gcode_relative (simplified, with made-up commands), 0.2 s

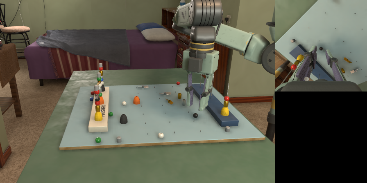R 551 134 62, 0 0 -100, 79 -61 0, 28. Base. Camera 774 783 355, -7 -93 -37, -100 8 0

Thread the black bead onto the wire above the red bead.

G91 G1 X-0.1 Y0.0 Z-16.1
